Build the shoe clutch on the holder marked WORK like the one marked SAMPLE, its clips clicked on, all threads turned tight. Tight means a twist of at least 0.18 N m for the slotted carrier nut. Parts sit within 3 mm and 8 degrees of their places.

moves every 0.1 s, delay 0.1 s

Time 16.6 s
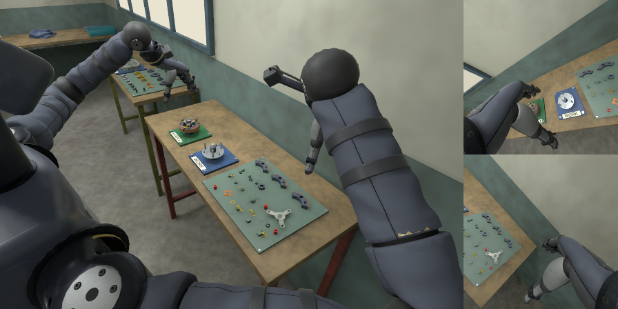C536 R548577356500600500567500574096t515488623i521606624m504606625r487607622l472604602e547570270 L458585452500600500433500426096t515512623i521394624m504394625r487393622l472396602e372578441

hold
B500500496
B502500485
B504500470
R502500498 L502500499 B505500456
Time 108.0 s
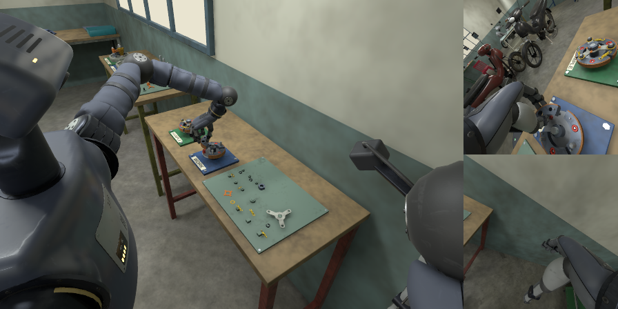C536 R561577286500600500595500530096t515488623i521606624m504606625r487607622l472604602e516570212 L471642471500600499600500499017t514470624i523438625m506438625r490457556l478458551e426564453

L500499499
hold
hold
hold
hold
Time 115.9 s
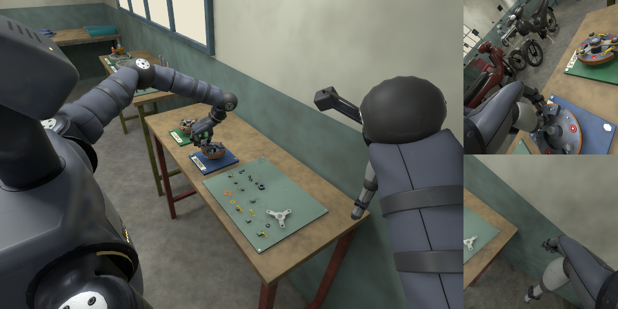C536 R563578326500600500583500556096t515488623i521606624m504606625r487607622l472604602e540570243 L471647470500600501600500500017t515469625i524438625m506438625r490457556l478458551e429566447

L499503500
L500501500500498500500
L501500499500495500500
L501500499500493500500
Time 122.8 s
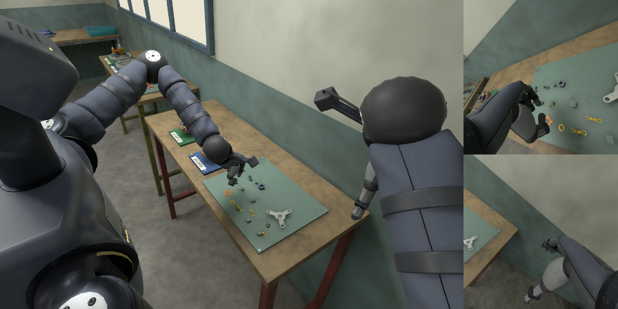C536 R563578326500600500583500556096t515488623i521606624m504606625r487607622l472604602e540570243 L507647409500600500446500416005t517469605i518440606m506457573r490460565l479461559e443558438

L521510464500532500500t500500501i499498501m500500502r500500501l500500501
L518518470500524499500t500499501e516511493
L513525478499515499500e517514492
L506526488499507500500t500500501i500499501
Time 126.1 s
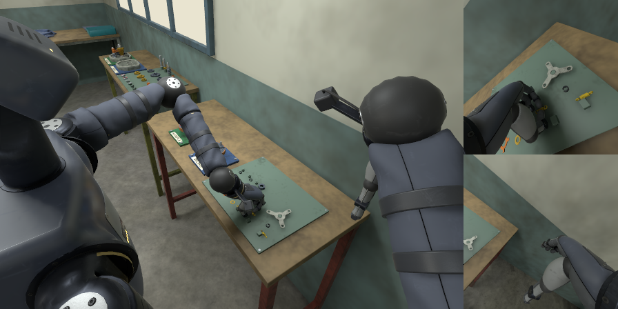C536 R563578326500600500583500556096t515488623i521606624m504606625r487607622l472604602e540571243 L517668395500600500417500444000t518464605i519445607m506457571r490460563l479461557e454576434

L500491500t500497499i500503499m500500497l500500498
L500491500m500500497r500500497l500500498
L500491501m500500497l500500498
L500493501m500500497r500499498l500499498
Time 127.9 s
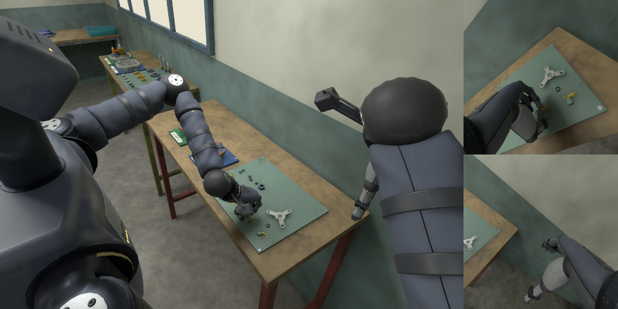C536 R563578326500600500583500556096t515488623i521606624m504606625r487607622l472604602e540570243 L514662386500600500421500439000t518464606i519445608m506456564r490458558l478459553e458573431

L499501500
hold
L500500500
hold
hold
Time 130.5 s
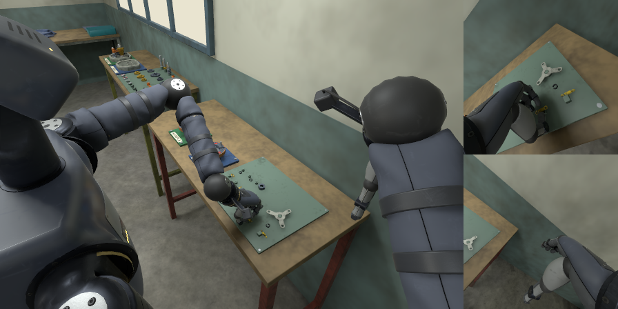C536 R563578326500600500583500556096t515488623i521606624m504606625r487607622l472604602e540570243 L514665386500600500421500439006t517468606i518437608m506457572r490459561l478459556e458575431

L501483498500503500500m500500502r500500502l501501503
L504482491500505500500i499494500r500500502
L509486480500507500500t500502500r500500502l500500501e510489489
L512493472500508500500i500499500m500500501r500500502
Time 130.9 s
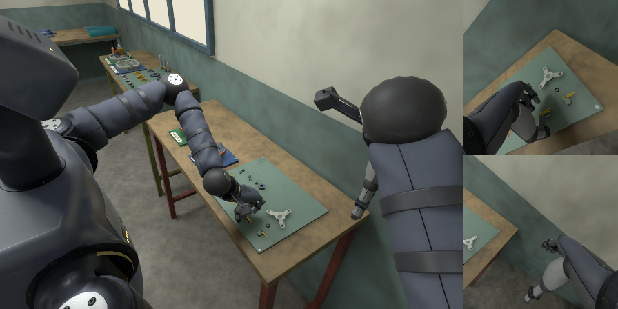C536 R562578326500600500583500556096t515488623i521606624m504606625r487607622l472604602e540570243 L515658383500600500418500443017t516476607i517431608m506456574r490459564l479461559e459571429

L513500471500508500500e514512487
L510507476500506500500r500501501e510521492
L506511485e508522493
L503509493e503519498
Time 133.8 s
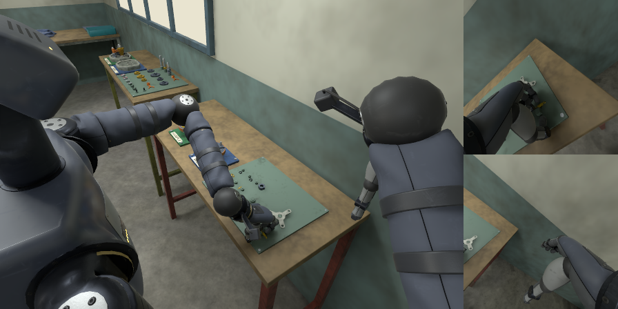C536 R563578326500600500583500556096t515488623i521606624m504606625r487607622l472604602e540570243 L523667371500600500412500452018t517476607i516428609m506457574r490460566l478461559e465586424

L500493501i500501499
L500492500500499500500
L500494500500493500500e504495496
L501496501500486500500t501496500i501505500
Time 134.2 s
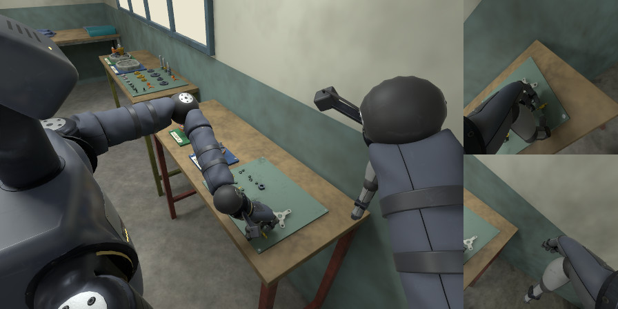C536 R563578326500600500583500556096t515488623i521606624m504606625r487607622l472604602e540570243 L523664371500600500413500451018t517476607i517430608m506457574r490460566l478461559e464584424

L502496501500483500500
L501496501500483500500i501505500
L500497501500483500500t500498500i500504500
L501496502500482500500t500498500i500503500
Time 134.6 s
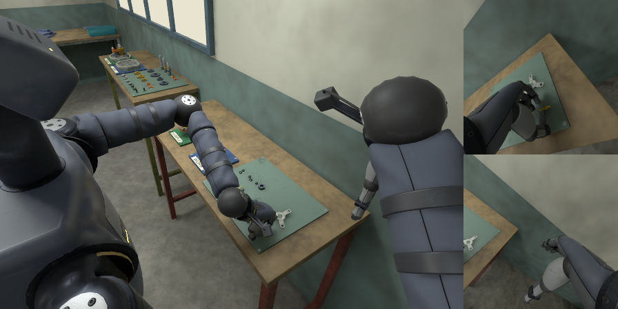C536 R563578326500600500583500556096t515488623i521606624m504606625r487607622l472604602e540570243 L523662371500600500426500433012t518473607i518434608m506457574r490460566l478461559e467585421

L501496501500482500500t500498500e508501489
L501497501500484500500t500497500
L500498501501491500500t500499499i501503499m500500499
Lt500499500i500501500m499500500
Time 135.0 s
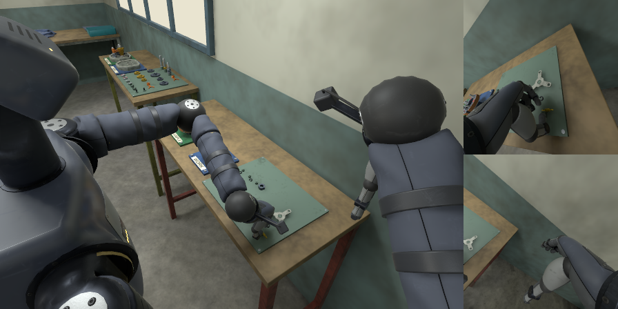C536 R563578326500600500583500556096t515488623i521606624m504606625r487607622l472604602e540570243 L524661372500600500448500415008t518470607i518437608m506457574r490460566l478461559e471587416

L500500500500499500500t500499499i500502499m500500499
Lt500499500i500499500m500500501
Li500499500
hold
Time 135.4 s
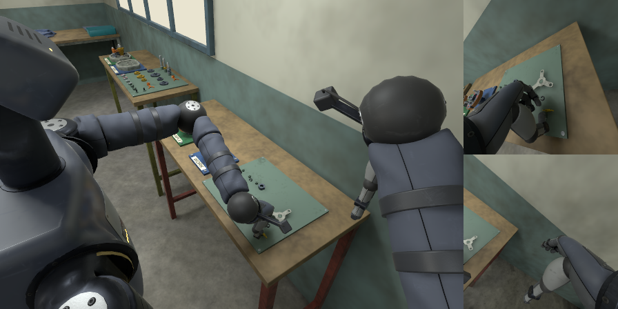C536 R563578326500600500583500556096t515488623i521606624m504606625r487607622l472604602e540570243 L524661372500600500449500414006t517468606i518438607m506457574r490460566l478461559e471587416

hold
hold
L499502497500506500500
L499505493500511500500
L499506492500512500500
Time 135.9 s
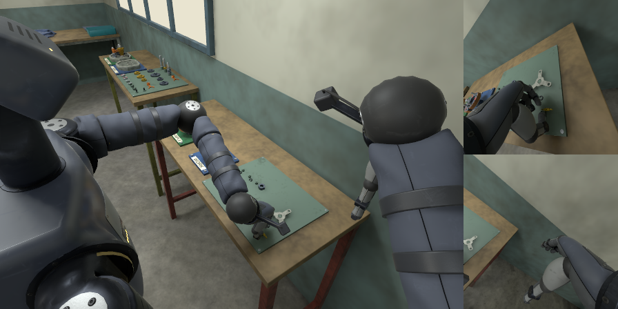C536 R563578326500600500583500556096t515488623i521606624m504606625r487607622l472604602e540570243 L524662371500600500442500419006t517468606i518437608m506457575r490460566l478461559e471587416

L499506491500512500500
L499505492500512500500
L499505492500511500500
L499505495500507500500
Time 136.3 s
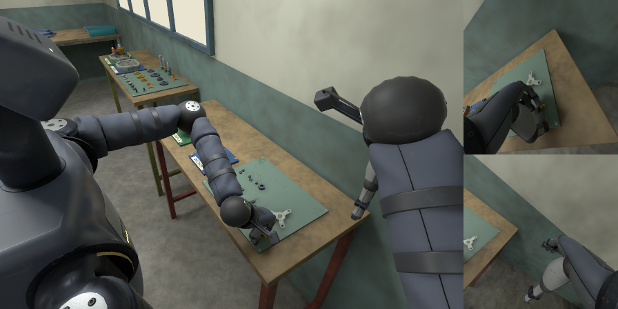C536 R563578326500600500583500556096t515488623i521606624m504606625r487607622l472604602e540570243 L523664367500600500429500430006t517468606i518437608m506457575r490460566l478461559e470588416

L500504499
L501502501
L501501501
L501501501
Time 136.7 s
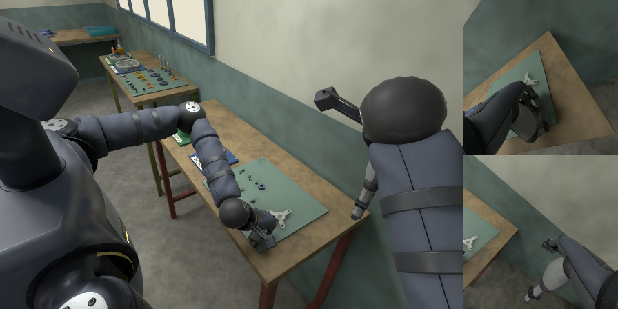C536 R563578326500600500583500556096t515488623i521606624m504606625r487607622l472604602e540570243 L523665367500600500427500432006t517468606i518437608m506457575r490460566l478461559e470588416

L501501501
L501501501
L502501501
hold
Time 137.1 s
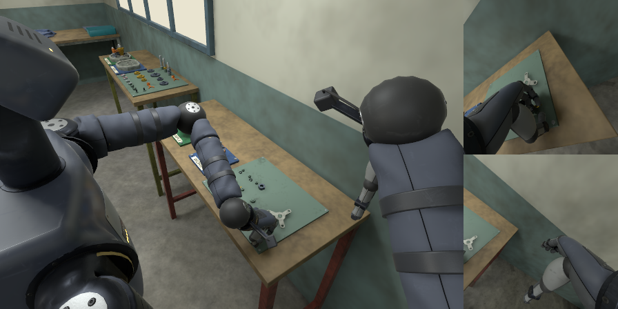C536 R563578326500600500583500556096t515488623i521606624m504606625r487607622l472604602e540570243 L524666367500600500427500432006t517468606i518438607m506457575r490460566l478461559e470588416

L501501501
L501501501
L501502501i499500501
hold
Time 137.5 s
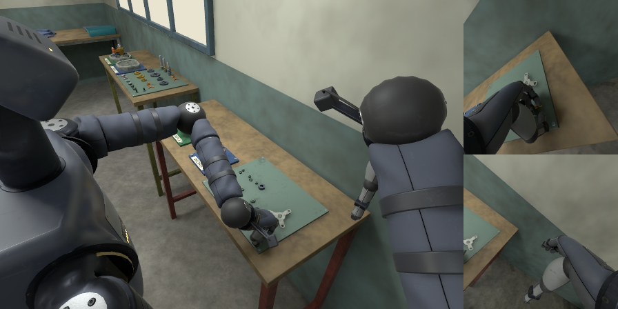C536 R563578326500600500583500556096t515488623i521606624m504606625r487607622l472604602e540570243 L525666368500600500427501432006t517468606i518438607m506457575r490460566l478461559e470589416

hold
L500501500
L500499500
L500497500i499498501e500494501
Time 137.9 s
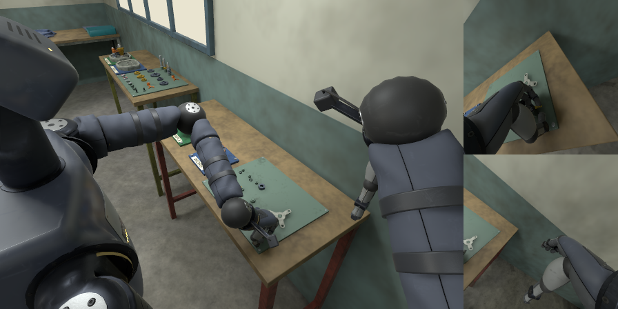C536 R563578326500600500583500556096t515488623i521606624m504606625r487607622l472604602e540570243 L525666367500600500427501432006t517468606i518438607m506457575r490460566l478461559e470589416

L500494501500499500500
L500492504500493500500
L499491507500486500500i500501500
L499491508500482500500
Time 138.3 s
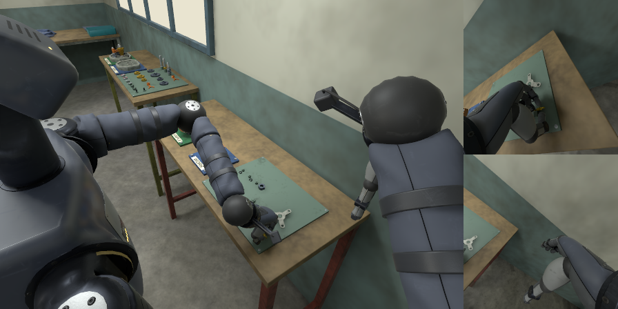C536 R563578326500600500583500556096t515488623i521606624m504606625r487607622l472604602e540570243 L525663369500600500435500424006t517468606i518437608m506457575r490460566l478461559e470587416

L499492508500483500500
L499496505500489500500
hold
L500500500
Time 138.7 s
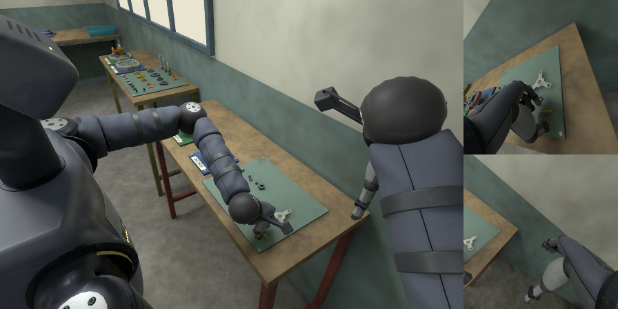C536 R563578326500600500583500556096t515488623i521606624m504606625r487607622l472604602e540570243 L524661371500600500449500414006t518468606i518437608m506457575r490460566l478461559e471588415

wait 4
L498501500500507500500t499508500i499493499e498495504
L497503499500513500500
L496503499500515500500
L495504499500515500500t500502500
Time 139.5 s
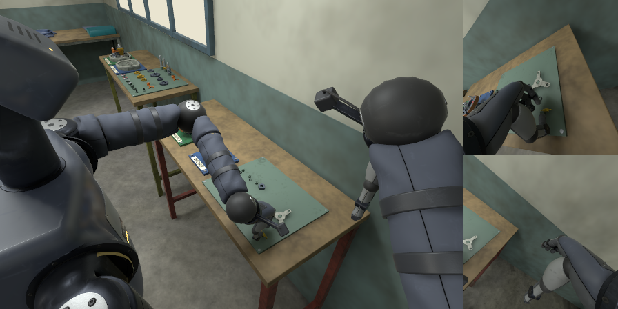C536 R563578326500600500583500556096t515488623i521606624m504606625r487607622l472604602e540571243 L524661371500600500440500420014t517474606i517433608m506457575r490460566l478461559e470587417

L496504499500516500500
L496504499500516500500e493493510
L495504499500515500500
L496503499499514500500
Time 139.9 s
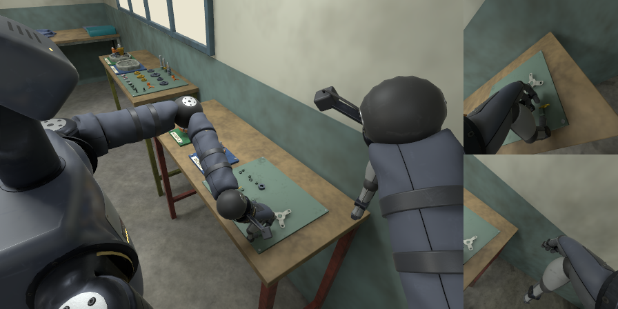C536 R563578326500600500583500556096t515488623i521606624m504606625r487607622l472604602e540570243 L522663371500600501423500436017t517476606i517430607m506457575r490460566l478461559e467585421

L498505500499509500500
L499505500
L500505500
L501504500
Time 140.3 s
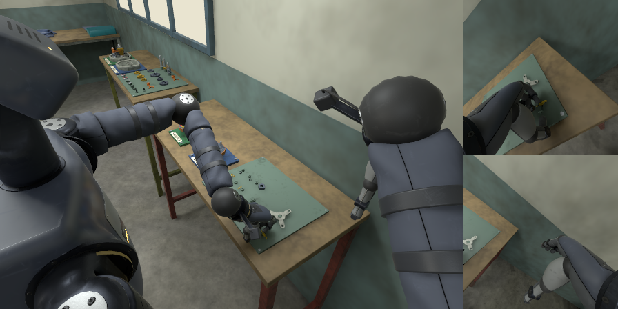C536 R563578326500600500583500556096t515488623i521606624m504606625r487607622l472604602e540570243 L521665370500600500415500447017t517476606i517430607m506457575r490460566l478461559e465585423

L501503500
hold
L501502501
Li500499501
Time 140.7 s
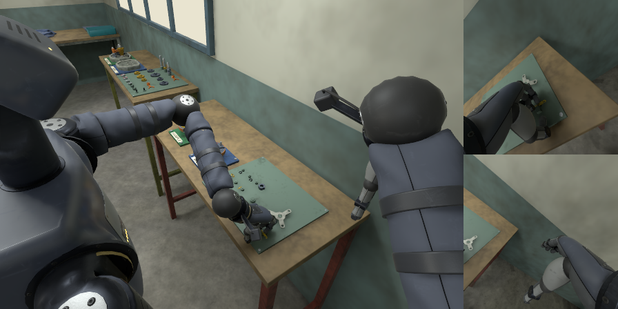C536 R563578326500600500583500556096t515488623i521606624m504606625r487607622l472604602e540570243 L521666370500600500415500447017t517476606i517431607m506457575r490460566l478461559e465586423

L501502501i500499502
L502502501
L502502501
L501502501
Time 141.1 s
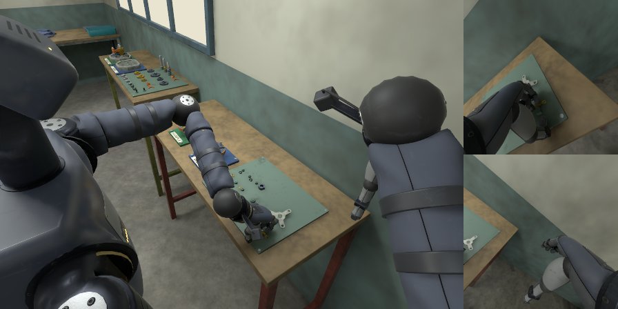C536 R563578326500600500583500556096t515488623i521606624m504606625r487607622l472604602e540570243 L522666371500600500415500447017t517476606i517430608m506457575r490460566l478461559e465586423

hold
Li500500499
hold
hold
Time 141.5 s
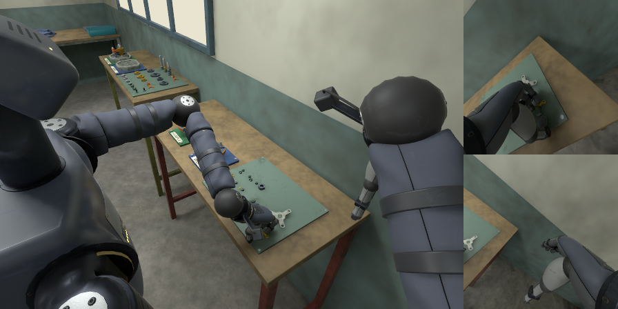C536 R563578326500600500583500556096t515488623i521606624m504606625r487607622l472604602e540570243 L523667371500600500415500447017t517476606i517430608m506457575r490460566l478461559e465586423

hold
hold
hold
hold
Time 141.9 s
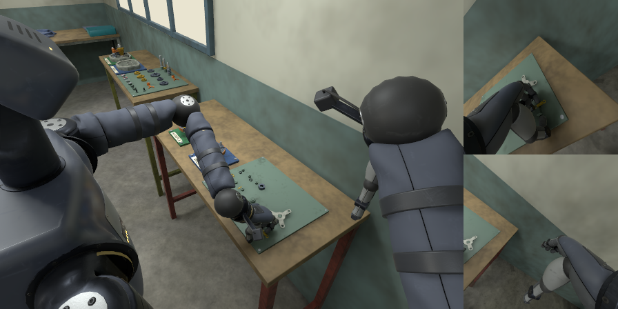C536 R563578326500600500583500556096t515488623i521606624m504606625r487607622l472604602e540570243 L523667371500600500415500447017t517476606i517430608m506457575r490460566l478461559e465586423

hold
L501500501
L502500501
hold
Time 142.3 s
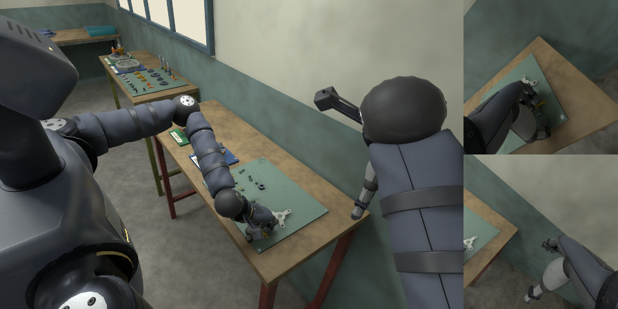C536 R563578326500600500583500556096t515488623i521606624m504606625r487607622l472604602e540570243 L523667371500600500415500447017t517476606i517430608m506457575r490460566l478461559e465586423

L501501500
L501501501
L502499501
L502497501
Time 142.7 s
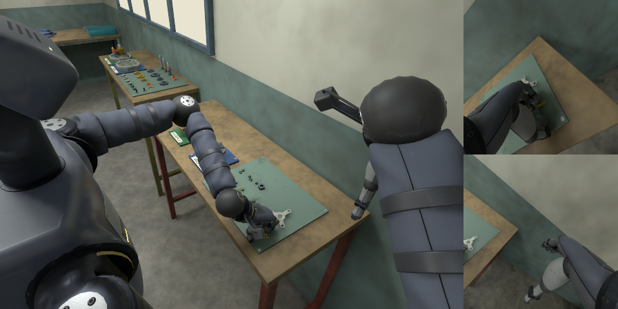C536 R563578326500600500583500556096t515488623i521606624m504606625r487607622l472604602e540570243 L523667372500600500415500447017t517476606i517430608m506457575r490460566l478461559e465586423

L501494501
L500492501500499500500t500496500i500504500
L500492500500493500500t500495500i500505500
L500494500500488500500e506499493
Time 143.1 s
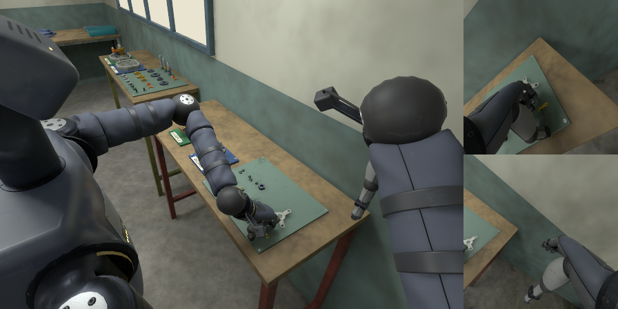C536 R563578326500600500583500556096t515488623i521606624m504606625r487607622l472604602e540570243 L524665372500600500416500447017t517475606i517431608m506457575r490460566l478461559e465585423

L500496500500485500500i501505500e508500490
L501496499501484500500
L500496499500485500500t500499500
L500496500500485500500t501498500i500501500
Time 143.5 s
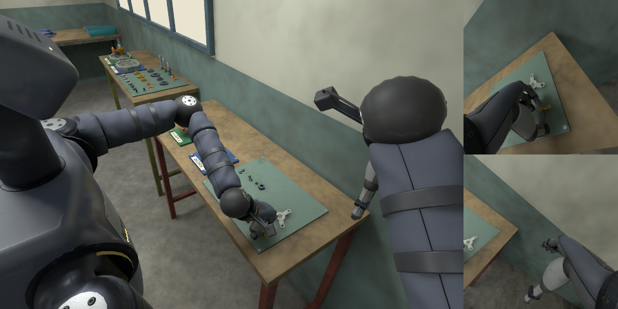C536 R563578326500600500583500556096t515488623i521606624m504606625r487607622l472604602e540570243 L524662372500600500431500428009t517471606i518437608m506457575r490460566l478461559e469586419

L500496501500484500500t500500499i500502499m500500499
L500496500500486500500t501499500i499500500
L500498500500491500500t500499499i500502499
Lt500499500i500499500
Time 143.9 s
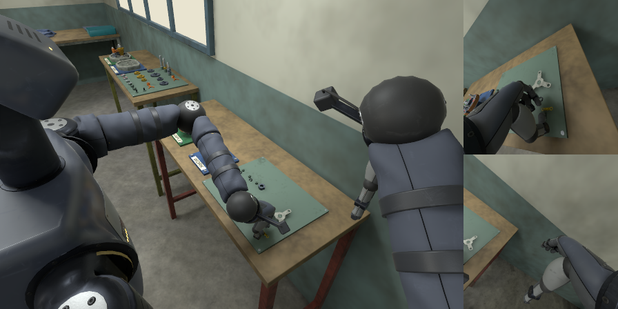C536 R563578326500600500583500556096t515488623i521606624m504606625r487607622l472604602e540570243 L524661372500600500448500415007t518469606i518438607m506457574r490460566l478461559e471588416

Lm500500501
Lt500500501
hold
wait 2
L503504501500504500500
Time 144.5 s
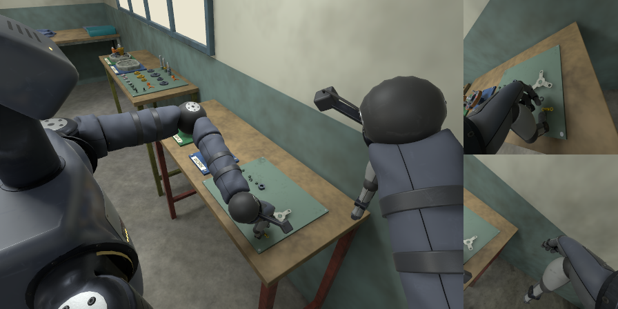C536 R563578326500600500583500556096t515488623i521606624m504606625r487607622l472604602e540570243 L524661372500600500449500414006t518468607i518437607m506457575r490460566l478461559e471588416

L505509502500507500500e499498502
L504511503500505500500
L502510502
L501509500
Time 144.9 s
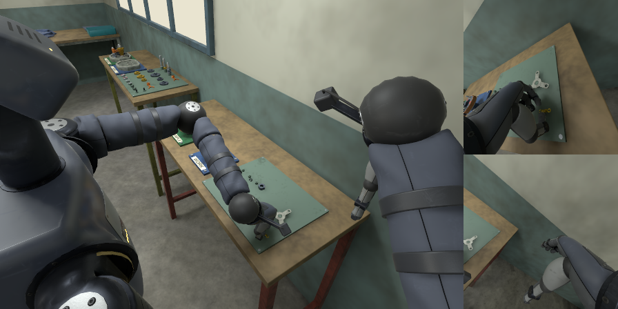C536 R563578326500600500583500556096t515488623i521606624m504606625r487607622l472604602e540570243 L526664373500600500443500418006t518468607i518437607m506457575r490460566l478461559e470589416

L500507500
L500506500
L500505500
hold
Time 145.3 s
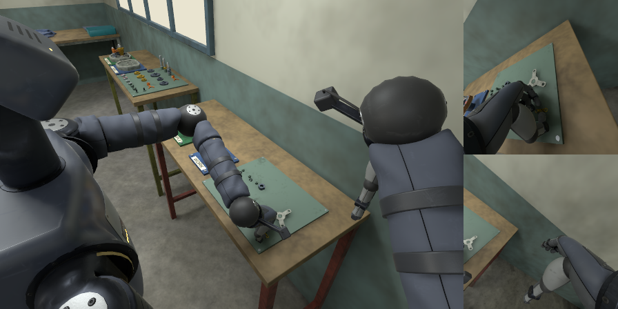C536 R563578326500600500583500556096t515488623i521606624m504606625r487607622l472604602e540570243 L526667373500600500443500418006t518468607i518437607m506457575r490460566l478461559e470590416

L499501500
Lt500496500i500504501
Lt500495500
Li500504501
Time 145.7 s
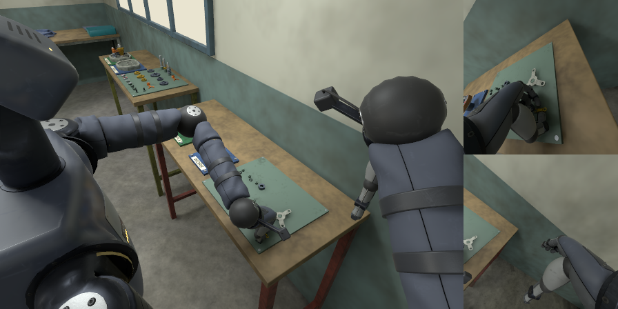C536 R563578326500600500583500556096t515488623i521606624m504606625r487607622l472604602e540570243 L526668373500600500443500418002t518466606i518439608m506457575r490460566l478461559e470591415

Li501505500
Li501505500
Lt500499500i501505500
Lt500503500i499500500
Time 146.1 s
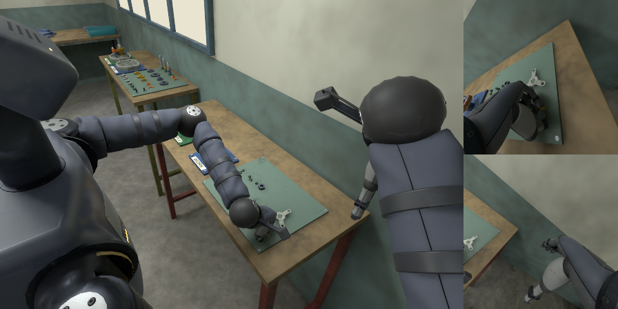C536 R563578326500600500583500556096t515488623i521606624m504606625r487607622l472604602e540570243 L526668373501600500443500418000t518464607i519444608m506457575r490460566l478461559e470591415

Lt500500499i500501499m500500498r500500499l500500499
L500501500t500498497i500502498m500500497r500500497l501500497
L501500501t500497498i500504499m500500497
L502499501m500500497r500500497
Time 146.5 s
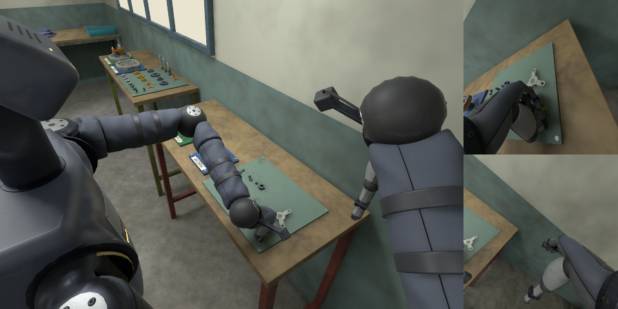C536 R563578326500600500583500556096t515488623i521606624m504606625r487607622l472604602e540570243 L526668373500600500443500418000t518464605i519444607m506457572r490460564l479461558e470591415

L502496501m500500497r500500497l501500498
L502494501t500497500m500500497l500500498
L501493501i501503498m500500497r500500497l500500498
L500492500m500500497l500499498
